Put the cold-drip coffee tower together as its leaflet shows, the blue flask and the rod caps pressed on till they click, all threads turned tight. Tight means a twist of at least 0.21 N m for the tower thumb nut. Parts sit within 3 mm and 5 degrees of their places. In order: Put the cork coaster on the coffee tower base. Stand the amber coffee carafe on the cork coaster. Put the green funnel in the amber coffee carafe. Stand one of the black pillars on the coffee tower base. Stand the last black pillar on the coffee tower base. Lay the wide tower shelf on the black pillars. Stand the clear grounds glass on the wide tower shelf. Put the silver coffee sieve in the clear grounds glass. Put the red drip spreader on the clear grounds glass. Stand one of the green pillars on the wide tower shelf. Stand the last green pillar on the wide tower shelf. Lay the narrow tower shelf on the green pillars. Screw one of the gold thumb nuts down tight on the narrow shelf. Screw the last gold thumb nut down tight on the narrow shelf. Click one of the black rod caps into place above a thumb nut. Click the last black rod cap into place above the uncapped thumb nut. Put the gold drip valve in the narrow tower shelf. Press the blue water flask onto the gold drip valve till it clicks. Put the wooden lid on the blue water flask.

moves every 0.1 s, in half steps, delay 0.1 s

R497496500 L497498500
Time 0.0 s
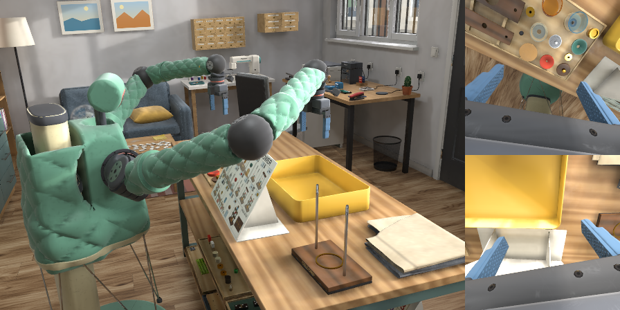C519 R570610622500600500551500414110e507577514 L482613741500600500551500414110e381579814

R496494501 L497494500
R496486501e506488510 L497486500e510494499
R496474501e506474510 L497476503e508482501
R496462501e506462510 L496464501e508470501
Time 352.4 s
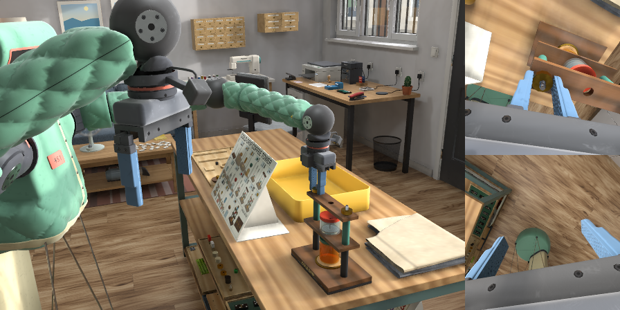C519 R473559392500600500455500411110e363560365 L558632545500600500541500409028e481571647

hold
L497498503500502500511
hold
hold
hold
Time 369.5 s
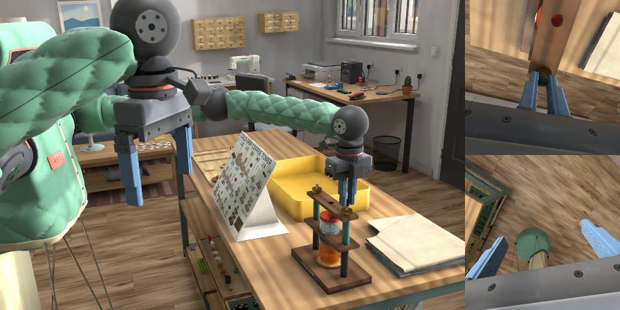C519 R473559392500600500455500411110e363560365 L571626508500600500594500534014e483572602

L495506504
hold
hold
hold
L497502503
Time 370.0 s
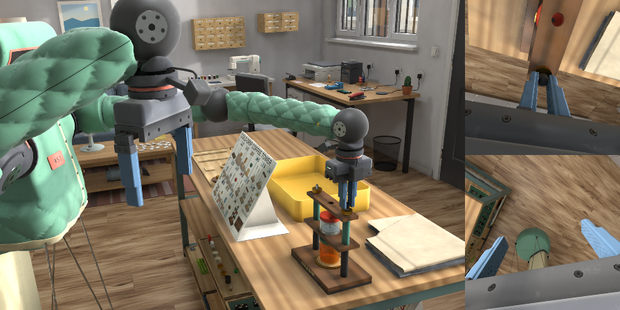C519 R473559392500600500455500411110e363560365 L571627508500600500594500534014e483573602

L497506503
L495510504
L495514504
L495516504
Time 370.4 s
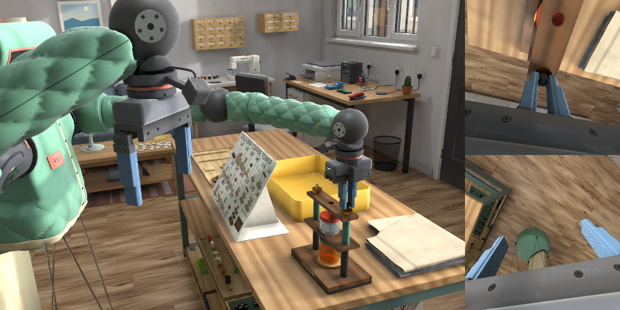C519 R473559392500600500455500411110e363560365 L571627508501600500594499534014e483573602

L495512504
L495506504
L495500504
L495496504
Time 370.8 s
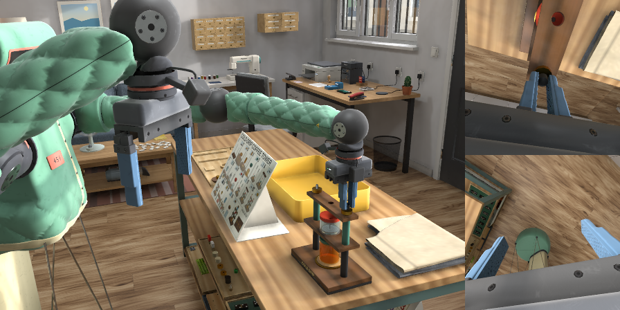C519 R473560392500600500455500411110e363560365 L571627508501600500594499534014e483573602

L495492504
hold
hold
L495492504500500500511
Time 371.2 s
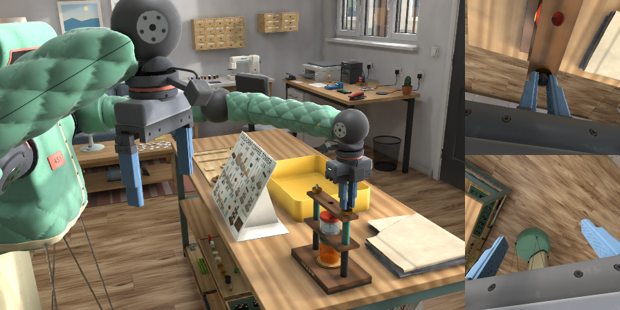C519 R473559392500600500455500411110e363560365 L571627508500600500594500534014e483573602

hold
hold
hold
hold
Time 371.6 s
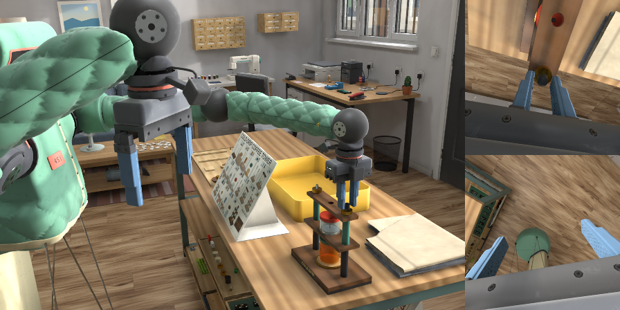C519 R473559392500600500455500411110e363560365 L571626509500600500594500534025e483573603

hold
hold
hold
hold
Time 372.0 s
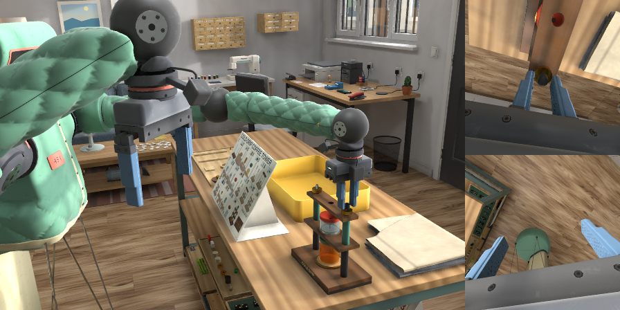C519 R473559392500600500455500411110e363560365 L571627508500600500594500534025e483573602

hold
L496470508
L493448516
L485448550
L476464583500500500506
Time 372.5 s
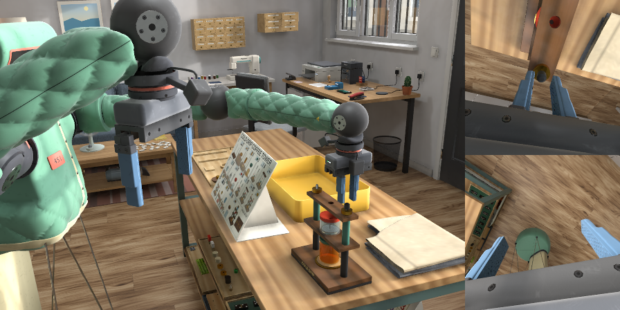C519 R473559392500600500455500411110e363560365 L570620511500600500594500534025e484569608

L476480607500494500500
L473490610498488501500
L471494611498484501500
L471494608500482500500
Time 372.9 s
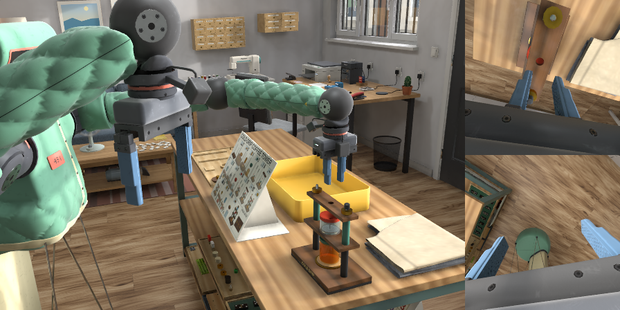C519 R473559393500600500455500411110e363560365 L565616533501600500592499539031e483567635

L473494607501480502500
L473496607500480503500
L471500611500478503500
L473504610500480500500
